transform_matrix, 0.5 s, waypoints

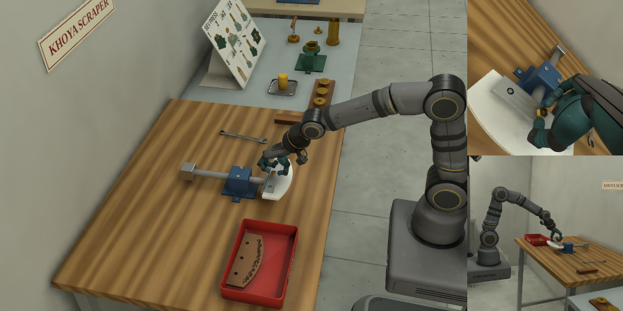R 512 -6 74, -1 0 -100, 100 -9 -1, 11, tips 15 23 90, 14 56 91, 5 36 62. Base. Camera 272 1031 1023, 25 -73 -63, -96 -28 -6
matrix: 0.090 0.996 -0.009 0.512 0.996 -0.090 0.000 -0.006 -0.001 -0.009 -1.000 0.074; gripper: 0.011; thumb: 0.015 0.023 0.090; index: 0.014 0.056 0.091; middle: 0.005 0.036 0.062
base: 0.000 0.000 0.000

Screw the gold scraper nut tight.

matrix: -0.774 0.633 -0.004 0.516 0.633 0.774 -0.006 -0.004 -0.001 -0.007 -1.000 0.076
